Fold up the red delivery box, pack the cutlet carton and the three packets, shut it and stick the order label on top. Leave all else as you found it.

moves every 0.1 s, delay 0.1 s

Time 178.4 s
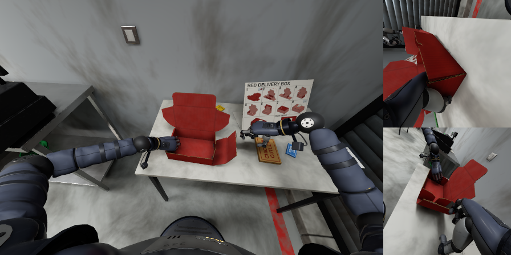C549 R567621336489599505413488547036t515512612i515581613m506544574r490541566l479539560e619601254 L471655356502573568401490513004t515458622i521439623m504439624r488440621l473437609e385587288

R500501500
R499500499
hold
R500500501
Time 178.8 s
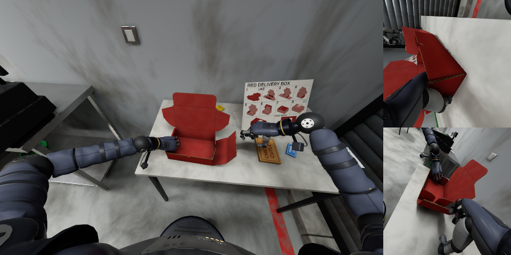C549 R567621336489599505413488547036t515512612i515581613m506544574r490541566l479539560e619600254 L471655356501573568401490513004t515458622i521439623m504439624r488440621l473437609e385587288

hold
hold
Ri500501501
Rt501496505i501506507m500500510r500499504
Rt503489510i503515511m499511532r499499521l502496510
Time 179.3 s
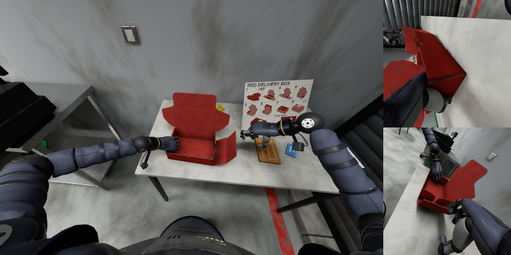C549 R567621336489599505413488547037t515511612i515582613m506544575r490540566l479539560e619600254 L471655356501573568401490513004t515458622i521439623m504439624r488440621l473437609e385587288

Rt501482511i504519510m498540547r496524549l499507535
Rt498482506i505514505m498554538r497552551l495538547
Rt499488501m499546517r498560531l490564531
Rt499494499i502503499m500524502l493552509
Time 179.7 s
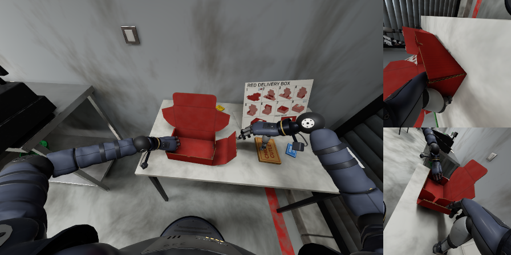C549 R567621336489599505413488547089t515491624i520604625m504587625r487574621l476559606e619600254 L471655356501573568401490513004t515458622i521439623m504439624r488440621l473437609e385587288

Rm500513499r501521498l499527495
Rm500507500r500510499l501511495
Rr500506499l500507496
Rt500507501i501493500m500489500r500491500l500495503
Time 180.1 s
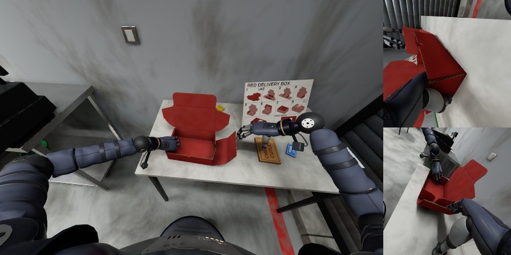C549 R567621336489599505413488547096t515488623i520603625m504606625r487606622l472602604e619600254 L471655356501573568401490513004t515458622i521439623m504439624r488440621l473437609e385587288

Rt500512501i501489500m500487500r500489500l500490505
Rt500514501i500488500m500488500r500489500l500490504
Rt500513500i500489500m500488500r500489500l500491503
Rt500513500i500489500m500488500r500489500l500492501
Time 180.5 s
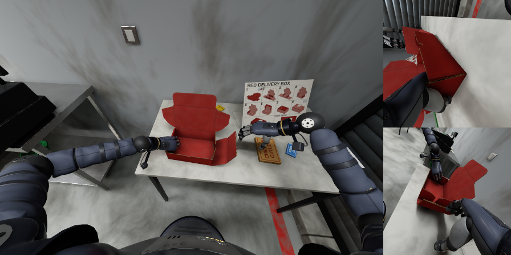C549 R567621336489599505413488547076t515501624i521591625m504593625r488594622l472592608e619600254 L471655356501573568401490513004t515458622i521439623m504439624r488440621l473437609e385587288

Ri500495500m500497500l500496501
Rt500502500m500498500r500499500l500498500
Rt500506500i500496500m500498500r500497500l500499500
Rt501519498i500489499m500493499
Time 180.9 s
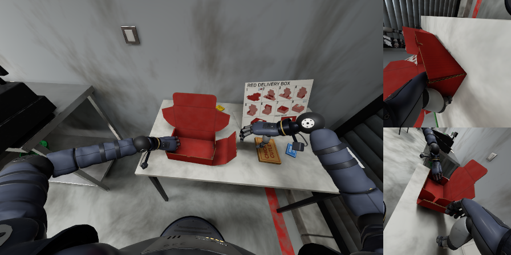C549 R567621336489599505413488547059t515510624i521584625m504585625r488586622l472586609e619600254 L471655356501573568401490513004t515458622i521439623m504439624r488440621l473437609e385587288

Rt500503500i500498500m500499500
R499509501502500503500t500495500m500500501
R498527499505500508500t499490501m500501501
R494539499506501512500i500502500
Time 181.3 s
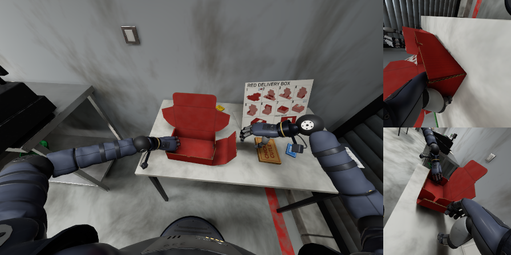C549 R567624336485599508413483547052t515515624i521581625m504582626r488583622l472585609e619601253 L471655356501573568401490513004t515458622i521439623m504439624r488440621l473437609e385587288

R488538501507501514500
R482527503507500514500t500497500i500503500m500503500r500502500l500502500
R477510505507499512500
R473498506506497510500
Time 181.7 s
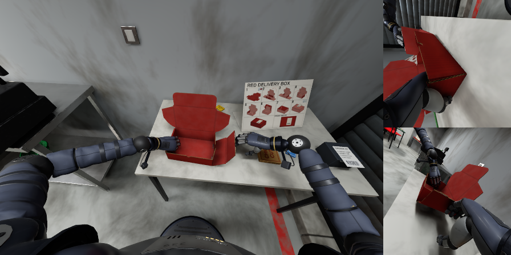C549 R560637337465592518419461544057t515511625i521583625m504583626r488583622l472586609e611611244 L471655356501573568401490513004t515458622i521439623m504439624r488440621l473437609e385587288

R470493507503496506500
R468494508501496503500
R467498509501497503500
R468503508502497503500
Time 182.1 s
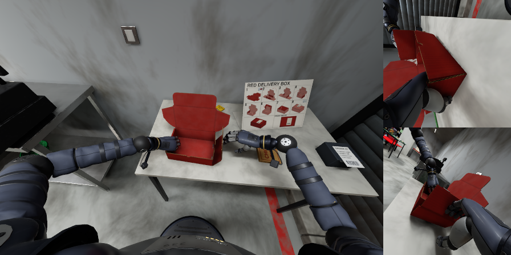C549 R547635339456588520421452538060t515510624i521584625m504585626r488584622l472587609e605616247 L471655356501573568401490513004t515458622i521439623m504439624r488440621l473437609e385587288

R471508507501496503500
R475511507501497502500i500501500
R479513506501497502500
R483515505500496499500
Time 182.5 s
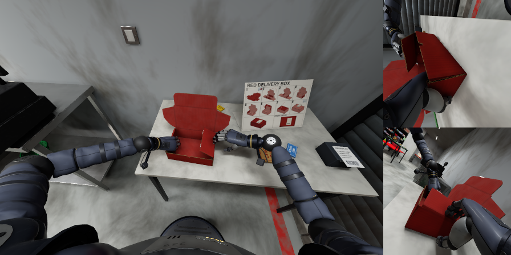C549 R535638342451585520421448533059t515510624i521582625m504585626r488584622l472587609e598620253 L471655356500573568401489512004t515458622i521439623m504439624r488440621l473437609e385588288

R490516505497494491500i500502500
R495515505495492486500
R499513504495492485500i500499500m500499500
R500511504495493486500t500503500m500499500r500495500l500495500
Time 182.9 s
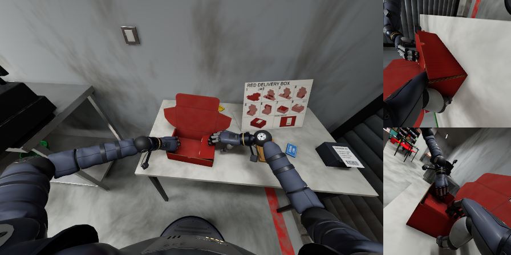C549 R532643344461591512413459526061t515509624i521585625m504586625r488585622l472587609e595619260 L471655356499573568401489511004t514458623i521440623m504439624r488440621l473437609e386588288

R499509504496495487500t500508500i500495500m500498500r500499500
R498508503497496489500r500499500
R496507503498497491500t500506500i500495500m500497500r500499500l500498500
R495506503498497492500t500505499i500495500m500496500r500499500l500497500
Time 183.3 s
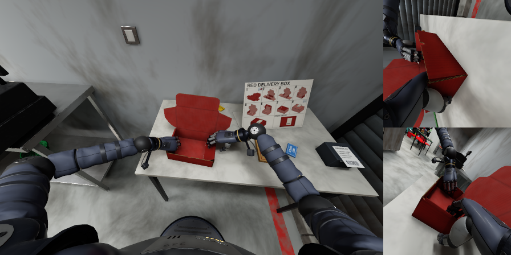C549 R532646344476597505405476521052t515516625i521583625m504584625r488583622l472582609e595615268 L471655356500573568401489511004t514458623i521440623m504439624r488440621l473437609e386588288

R495505503498498491500t500504499i500494500m500496500l500496500
R496505502498499490500t500504500i500494500m500496500r500499500l500496500
R496503502498499489500t500503500i500494500m500496500l500497500
R495503502502500489500t500503500l501497500
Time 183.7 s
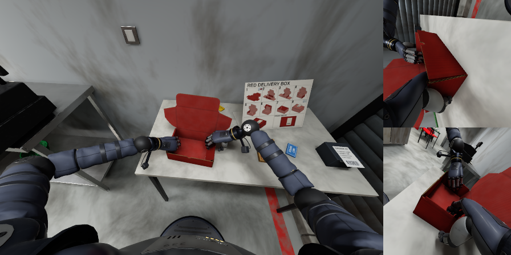C549 R530648345490599502402490518043t515521624i521579625m504580625r488582622l472577609e594614273 L471655356500573568401489512004t514458622i521440623m504439624r488440621l473437609e386588288

R495506500512501490500t500504500i500494500m500496500r500499500l501497500
R496507498519500492500l500497500
R498505497522500494500i500495500m500497500
R499505497522500495500r500499500
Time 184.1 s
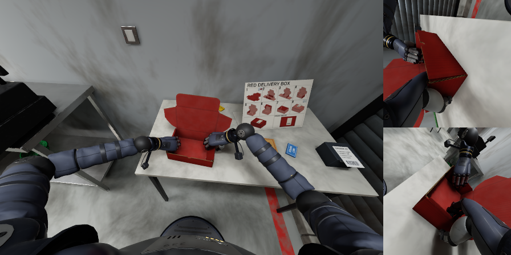C549 R529649345503598521402499518035t515525624i521575625m504576625r488581622l472574609e595614271 L471655356500573568401489512004t514458622i521440623m504439624r488440621l473437609e386588288

R500505497521500495500t500501499
R500504499517500496500e503509477
R500503500509500498500r500499500
hold
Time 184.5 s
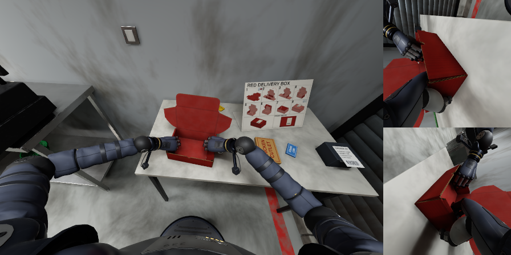C549 R529650345508588547402499518033t515526623i521575625m504574625r488580622l472573609e597617261 L471655356500573568401489512004t514458622i521440623m504439624r488440621l473437609e386588288

Rt500503500i500494499m500498499r500499500l500497500
Rt500504499i500493499m500497499r500499500
Rt500505499i500493499r500498500
Rt500505499i500492499m500498500
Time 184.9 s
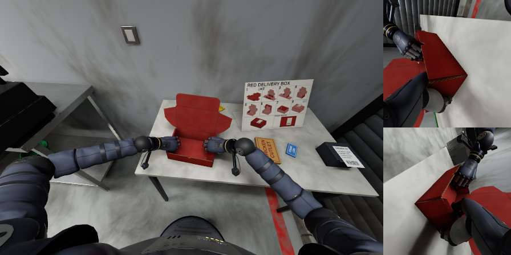C549 R529650345508588548402499518029t515529623i521574625m504572624r488579622l472571609e597618259 L471655356500573568401489512004t514458622i521440623m504439624r488440621l473437609e386588288

Rt500505499i500491499m500498500r500498500l501499500
Rt501506499i500491499m500498500r500498500
Rt501507499i500490499m500497500r500498499l500498500
Rt501508498i499489498m500497500r500497499
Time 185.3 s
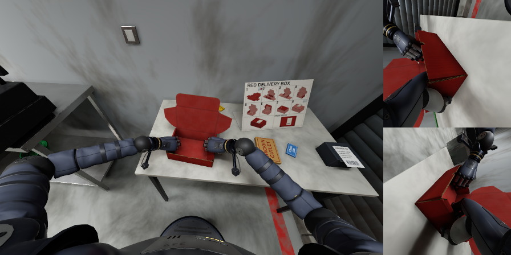C549 R529650345508588548402499518024t516532622i521572625m504570624r488577622l473570609e597618259 L471655356500573568401489512004t514458622i521440623m504439624r488440621l473437609e386588288

Rt501510497i499488497m500496499l500498500
Rt501511497i499487497m500496499l500498500
Rt501512496r500499500
Rt502513496i500487497m500496499r500498500
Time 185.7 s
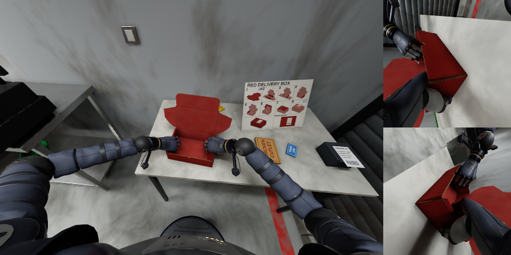C549 R529650345508588548402500518021t515534622i521571625m504568624r488574621l472567609e597618259 L471655356500573568401489512004t514458622i521440623m504439624r488440621l473437609e386588288

Rt502514496i500486497l500499500
Ri500485497m500495499
Rt502515495i499484497m500494499r500498500l500499500
Rt502516494i499483496l500499500
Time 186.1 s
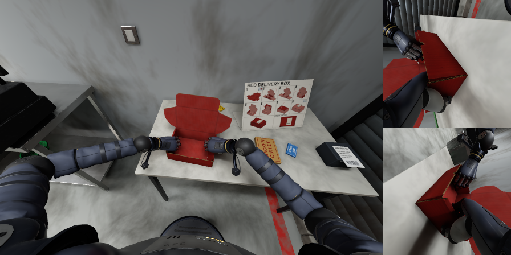C549 R529650345508588548402500518019t515535622i522570626m504568625r488572621l472566609e597618259 L471655356500573568401489512004t514458623i521440623m504439624r488440621l473437609e385588288

Rt503518493i499482495m500493498r500498500l500498500
Rt503519493i499482495m500493498r500498500
Rt504520492m500493497r500498500
Rt504521491i499481494m501492497r500498500l501499500
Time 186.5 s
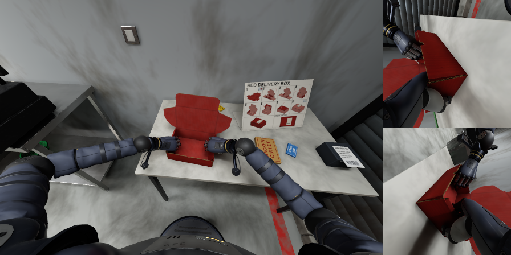C549 R529650345508588548402500518016t514536622i521569626m504566625r488570621l472564609e598618259 L471655356500573568401489512004t514458623i521440623m504439624r488440621l473437609e385588288

Rt504522491i499480494r500498500
Rt504519493i499482495r500498500l500499500
Rr500498500
Rt504516494i499485496m500494498
R500503499502501500500t502507498i500494498m500497499r500501500
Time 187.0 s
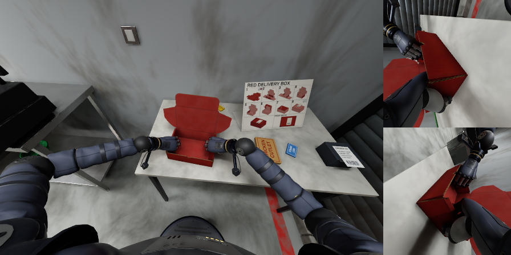C549 R529650345509588548402500518015t514537622i521568626m505566625r488567621l472563609e598618259 L471655356500573568401489512004t514458623i521440623m504439624r488440621l473437609e385588288

R501506495505503499500t500499500i500501500m500501500l501501500
R500508495506502499500t500498500i500502500m500502500r500503500l501503500
R500510498505501499500t501495502i500496499m500499500r500499501l500501500
R500510500503500498500t502508499i500489498m500495499r500494501
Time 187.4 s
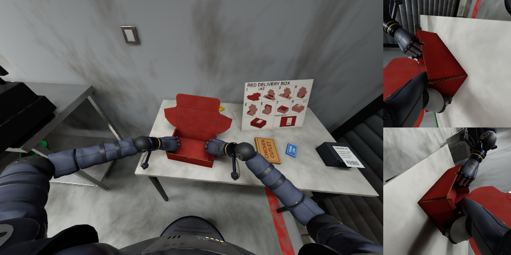C549 R529651343510584553402499521019t514535622i521571626m504568625r488568621l473564609e598619255 L471655356500573568401489512004t514458622i521440623m504439624r488439621l473437609e385588288

R500508500502500498500t503521492i500482495m500491497
R501506500t505533483i499477492m500489496l500499500
Rt505529485i499481493m500492497
Rt505526488i499484495m500493498r500494498l500499500
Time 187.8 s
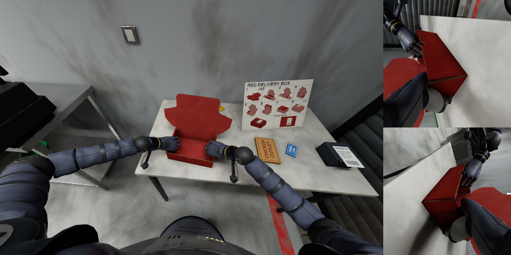C549 R530653343512582556402499521010t514539622i521564625m504564624r488563622l472564609e597620253 L471655356500573568401489512004t514458622i521440623m504439624r488439621l473437609e385588288

Ri500485495m500493498r500493497
Rt506525488i500484495
Rt507527486i500482494m501492497l500498500
R498502501500500502500
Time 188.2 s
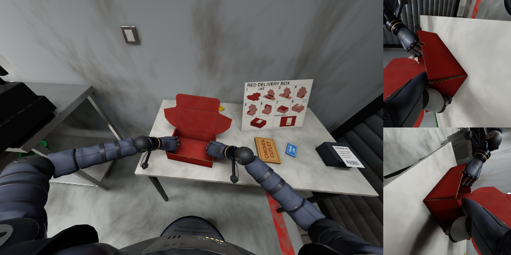C549 R530653343512582556402500521006t513541621i521562624m504562624r487561621l472563609e597620253 L471655356500573568401489512004t514458622i521440623m504439624r488439621l473437609e385588288

R498502501501500505500
R498502501501500504500
R498502501500500502500l501497499
hold
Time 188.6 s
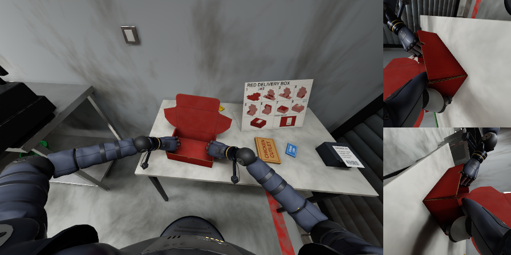C549 R530653343508582557402495521005t514541621i522560625m505561624r487561621l472562609e598620252 L471655356500573568401489512004t514458622i521440623m504439624r488439621l473437609e385588288

hold
R497504500501500497500t506525488i498486494m500494498l500498500
R496506500503500494500t506519492i498489496m500495499r501496499l500499500
R496508501503500494500t505515494i499491497m500497499
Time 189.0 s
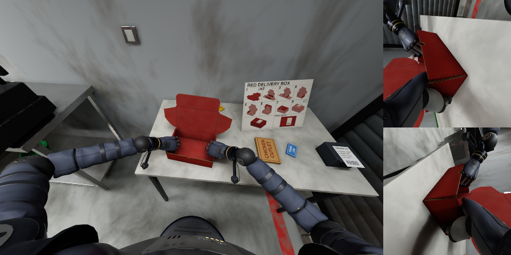C549 R530653343510581557402497521005t514541621i521560625m505561624r487561621l472561609e598620252 L471655356500573568401489512004t514458622i521440623m504439624r488439621l473437609e385588288

R497510502503500494500t505513496i500493498r500497499
R498512503503499494500t505511496i500494498m500498499
R498515503503499494500t503511496r500499500
R499517503504500493500t502510496i500495498
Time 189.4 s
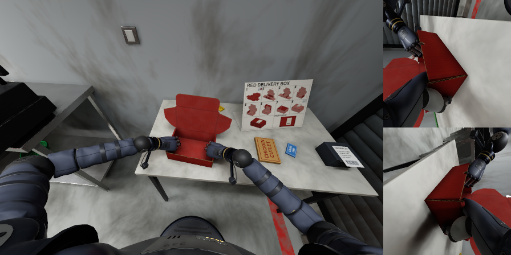C549 R530654344516577561402503521006t514540622i521560624m505560624r488559621l472560609e596621252 L471655357500573568401489512004t514458622i521440623m504439624r488439621l473437609e385588289

R499519503504500493500t502510497i500496499m499500500
R500520504504499494500t502510497i500497499
R501520504504499495500t502510497m500501500
hold
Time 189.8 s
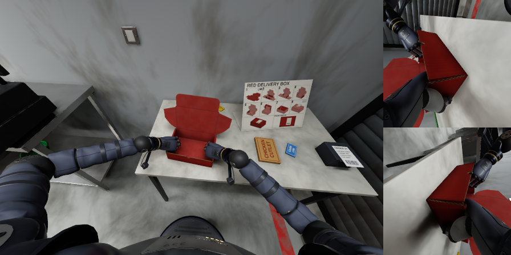C549 R530654345521575563403509521007t514537623i521558624m504560624r488559621l472560609e594622253 L471655357500573568401489512004t514458622i521440623m504439624r488439621l473437609e386588289

hold
Rt502510497
hold
hold
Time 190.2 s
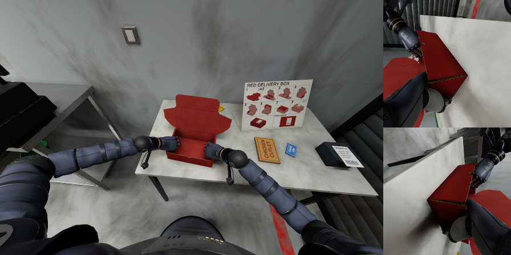C549 R530655345522574563403510521007t514537623i521558624m504560624r488559621l472560609e594622253 L471655357500573568401489512004t514458622i521440623m504439624r488439621l473437609e386588289

hold
R502514501501499501500t501505499i500499500 L498508502501504497500t503483493i499507498m500504499r500502499
R502511500499499504500t501500500i500501500 L499506502498506495500t500499500i500500501m500500501r500499500
R502507499498500505500t501500500i500500499m500499500 L500505502496506494500t500501500i500498500m500498500r500498500l500498500
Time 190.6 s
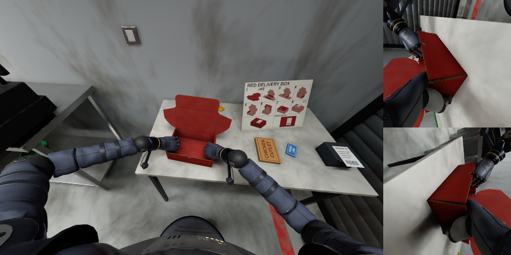C549 R530655345521576562403509521008t513537623i521558624m504560624r488559621l472560609e594622253 L471655357501574567401490513004t514459623i521440623m504440624r488440621l473437609e386587290

R503503498498500506500i500500499 L499504502495506495500
R504500499498500506500i500499500 L499503502495506496500e503476516
R504498499497500506500t502499501i500506502m500503502r500501501l500502500 L500500501495505496500t501496499i500502500m500502500r500501500l500501500
R502497500494499505500t502502500i500503501m500502501r500500501l500501500 L501499500492504497500t502495499i500504500m500503500r500501500e504488509
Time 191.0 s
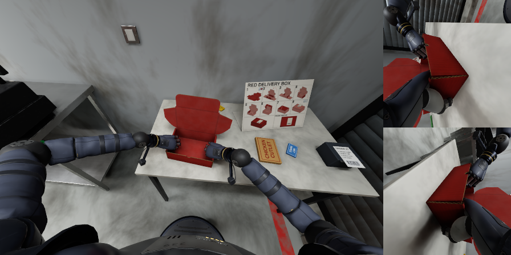C549 R529655342516581557403503523009t514536623i521560623m504560624r488559621l472560609e596621252 L472655356509579560402496520010t513463624i521438623m504438624r488438621l473436610e386577295

R501497501492499504500t502508498i500499500m500499500r500499500 L502498499490503499500t502502501i500497502m500501502r500503500l500505500
R501499502492499503500t503521492i499490497m500494498r500496499l500499500 L501498499492502500500t502502501i500495502m500498502
R500500501495499502500t504531484i499484494m500491496r500495498 L501499498495501500500t502488496i500502500m500501500l500501500
R499500500498498501500t504531483i499484494m500491496r500494498 L499500496497499500500t504471488i499513496m501507497l500500499
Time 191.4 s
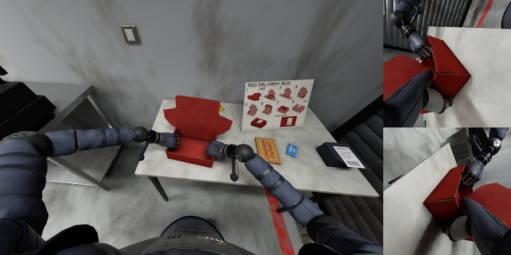C549 R530654342511587547402500522006t515540623i521560624m504560625r488560622l472561609e598619255 L472655356511586550403500523011t514464624i521437625m504439625r488440621l473440610e388574298

R498500500499497500500l500499500 L498500494499497500500t506463480i499519492m501510495r500501500
R496500501500495500500 L497500490500495500500r501505498l500501500
R495500502500493501500l500499500 L495501486500493500500m500510496r501506498
R494500502500492501500 L495500484500492499500t505467482l500502500
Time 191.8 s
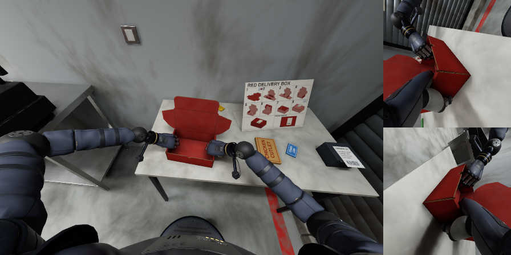C549 R530654342508588546401500517004t515541622i520559624m504559624r487559622l472560609e599618257 L471655353509587549402500519003t515459623i520441624m504440624r488440622l472440609e387572298

R494500502500492500500 L496500484499492499500i500516494
R494500501500494500500 L497500487499493499500l501502499
R495500501500496501500 L498500491500495500500
L499501495500497500500
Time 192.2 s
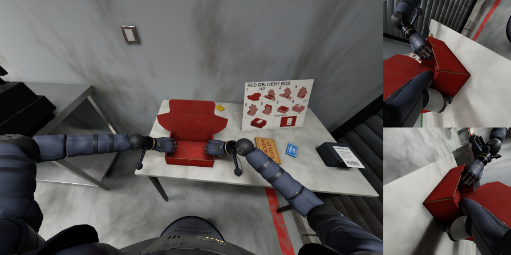C549 R528654343503588547400500506004t515540623i520559624m504559624r487559621l472560609e599616260 L468655347504587549400500508003t515459623i521441624m504441625r488441621l473441609e383572293

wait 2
Rt503524489i500489496m500494498r501496498 Lt503474487i499511495m501507497r500504499l500501500
Rt501508497i500496499m500498499r500499500 Lt501491497i500504499m500502499r500501500l500501500
Rt500499500i500501500m500501500r500501500l500501500 Lt500501500i500499500m500499500r500499500l500499500
Rt500498500i500502500m500502500r500502500l500503500 Lt500502500i500498500m500498500r500498500l500498500
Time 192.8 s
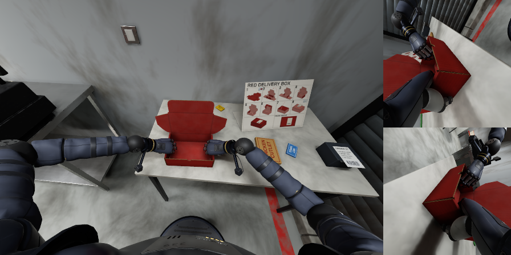C549 R527654343502588547400500504005t515539623i520559624m504560624r487560622l472560609e600616261 L468655346503587549400500506005t515460624i522441624m504440625r488440622l473441609e382574291

Rt500498500i500503500m500503500r500504500l500504500 Lt500502500i500497500m500497500r500496500l500497500
R499500500m500503500r500503500 Lt500502500i500496500m500496500r500496500l500496500
Rm500501500 Lt501502499r500498500
Rt500500499i500498500m500499500 Li501500500m499500500l500498500
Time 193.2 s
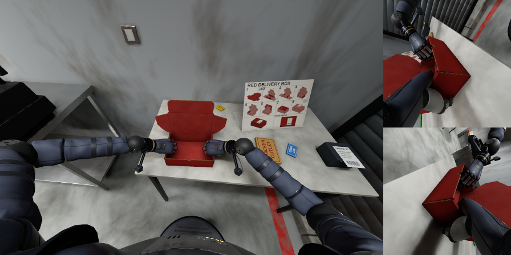C549 R527654343501588547400499504011t515536623i520562624m504563624r487563622l472564609e599616261 L468655346503587549400500505012t514464624i522437624m504437625r488436622l473437609e382574291

Rt500493500i500502500m500503500r500505500l500506500 L500499501t500506500i500499500m500498500r500497500l500496500
R500498500t500488501i500505501m500506501r500507500l500508500 L500497500t500510501i500496501m500495500r500494500l500493500
R500494500499500500500t500491501m500505501r500504500l500505500 L500494500i499496501m501496500r500495500
R500486499495499500500t500489501i501510501m500509501r500508500l500508500 L500486499495501500500t500511501i499491501m500492501r500492500l500491500
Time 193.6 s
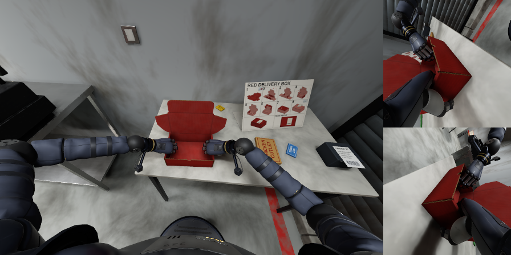C549 R527654343501589546400499504023t515528624i520565625m504567625r487568622l472570609e599616261 L468654346503587549400500505022t515471624i522434625m504433625r488432622l473431609e382574291

R500478498489499500500 L499478497489501501500e502470513
R501470497486499500500 L499470497486501502500t500506500m500495500e502467512
R501465497484499500500i500502500 L500465496484502502500i500498500
R500463496483499500500 L501463495483502501500
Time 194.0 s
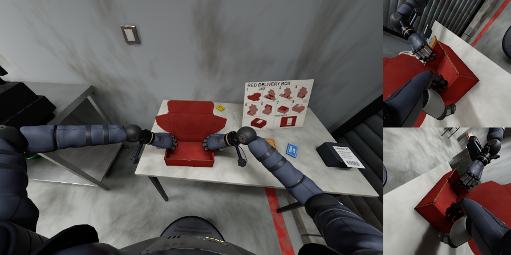C549 R527643341501595531400500503039t515520624i521574626m504574626r487575622l472576609e600612267 L467644344502594534400499507038t515480624i521426626m504426625r488426622l473424609e382564295

R504465497484499500500t500497500i500503500m500503500r500503500l500503500 L499465495484500500500t500503500i500497500m500497500r500497500l499497500
R526475501489501500500t500488500i500512500m500511500r500511500l500512500e508487509 L492470498491492497500t500504500i500496500m500496500r500496500l499496500
R550484504494503501500t500481500i500519500m500519500r500517500l501514499e521488493 L486475501498483494500
R560488504497503501500t500475500i500524500m500522500r500522500l501517496 L483477501501478493500
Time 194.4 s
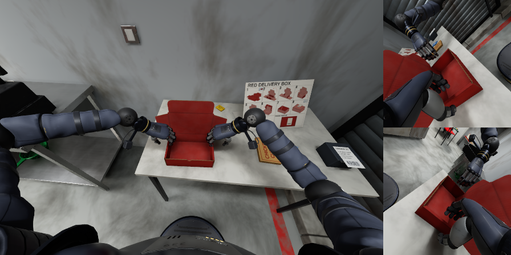C549 R535630340500599512400500503054t515513624i521581626m504581626r487582622l472585610e601606276 L465630342503598517400503500045t515483624i521423626m504423625r488423622l472420609e381557294

R562488505497503500500t501479499i500520499m500521500r500521500l501513495 L482478501502477493500
R561489506497503500500i500512498l499512494 L482478503502477493500e483489474
R560492506497503500500t500495499 L482479504501477493500
R560502506497503500500 L482478503501477493500
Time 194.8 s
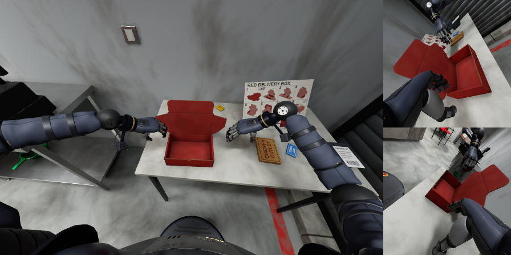C549 R562625343500600508400499508096t515489623i521605625m503605626r487606622l473601604e612599271 L457620344507597522407514466047t515484624i521422626m504422625r488422622l472420609e372553282

R560513505497503500500 L483478502502477493500
R560518504497503500500 L483478502502477493500
R560518505497503499500 L482478502501477493500
R559518506497503499500 L482478503501477493500
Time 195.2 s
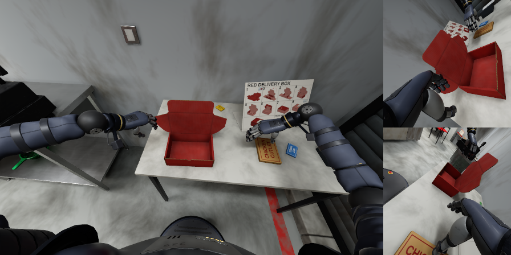C549 R588630345499600503401499512096t515488623i521606624m503606626r487606622l473601604e618594267 L450610345509596527426524437047t515484624i521422626m504422625r488422622l472420609e366552271

R554517506497503500500 L482479503501477492500
R533511503498502500500 L483479503502477492500
R511504500 L483478502502477493500
R500500500 L482478502501477493500
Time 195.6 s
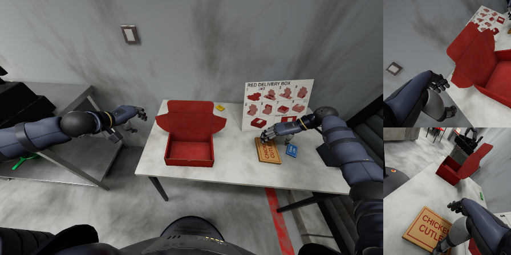C549 R607636346498600500401498516096t515488623i521606624m503606626r487606622l473601604e618591270 L442600346509594533456533417047t515484624i521422626m504422625r488422622l472420609e363553262

L483480502501479493500
R499500501500500499500 L490488502501487496500
L497496501
hold
